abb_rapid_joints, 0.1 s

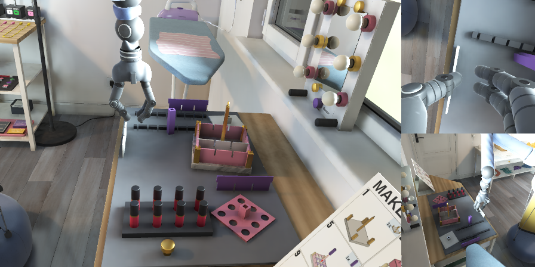R joints 22 113 -42 129 -61 3 154, 403 -655 858, 4 -2 -100, 81 -58 5, 18, tips 0 -21 176, 15 19 178, -15 19 178. Torso joints 609. Base. Camera -219 -1343 1337, 71 49 -50, 61 -78 11
MoveAbsJ [21.8,113.2,-41.6,128.9,-61.4,3.2,153.7], vmax, fine, tool0;
g_MoveTo 17.9;
Set_thumb [0.0,-21.1,176.3];
Set_index [15.2,19.2,177.8];
Set_middle [-15.2,19.4,178.0];
Set_torso [609.3];
Set_base [0.0,0.0,0.0];

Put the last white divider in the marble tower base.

MoveAbsJ [21.6,112.1,-40.9,131.1,-62.6,2.1,162.9], vmax, fine, tool0;
g_MoveTo 17.6;
Set_thumb [0.0,-21.2,176.3];
Set_index [15.2,18.5,177.7];
Set_middle [-15.2,19.5,177.9];
Set_base [0.1,0.0,0.0];
